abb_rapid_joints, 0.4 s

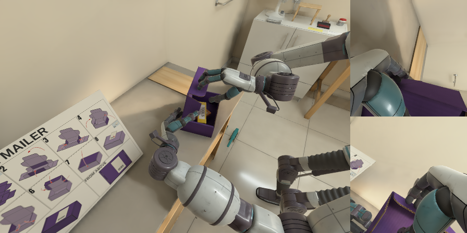R joints 76 30 -70 134 -24 -96 69, 658 15 1000, 71 -2 -71, 71 -1 71, 53, tips 21 21 153, 30 94 155, 6 95 154. L joints 56 23 -16 82 104 -80 53, 726 60 905, -47 -86 21, -65 49 58, 111, tips 21 8 153, 30 -122 156, 6 -124 155. Torso joints 417. Base. Camera 640 544 1416, 18 -65 -74, -96 -29 2
T_ROB_R: MoveAbsJ [75.9,29.6,-70.0,133.9,-24.4,-95.8,68.9], vmax, fine, tool0;
T_ROB_R: g_MoveTo 52.9;
T_ROB_R: Set_thumb [21.4,21.1,153.5];
T_ROB_R: Set_index [30.0,94.0,154.6];
T_ROB_R: Set_middle [5.5,94.8,154.3];
T_ROB_L: MoveAbsJ [56.3,22.5,-16.2,82.4,104.2,-80.2,53.0], vmax, fine, tool0;
T_ROB_L: g_MoveTo 110.6;
T_ROB_L: Set_thumb [21.1,8.1,153.3];
T_ROB_L: Set_index [29.7,-122.1,155.8];
T_ROB_L: Set_middle [5.8,-123.7,154.7];
Set_torso [416.7];
Set_base [0.0,0.0,0.0];

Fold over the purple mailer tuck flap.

T_ROB_R: MoveAbsJ [75.2,29.1,-68.8,133.7,-21.1,-96.6,68.5], vmax, fine, tool0;
T_ROB_R: g_MoveTo 51.1;
T_ROB_R: Set_thumb [21.3,22.5,153.5];
T_ROB_R: Set_index [30.0,93.6,154.6];
T_ROB_R: Set_middle [6.5,92.8,154.3];
T_ROB_L: MoveAbsJ [56.3,22.5,-16.2,82.3,104.2,-80.2,53.0], vmax, fine, tool0;
T_ROB_L: g_MoveTo 110.5;
T_ROB_L: Set_thumb [21.3,7.6,153.2];
T_ROB_L: Set_index [29.8,-127.2,154.1];
T_ROB_L: Set_middle [5.8,-123.9,154.7];
Set_base [0.0,0.1,0.0];
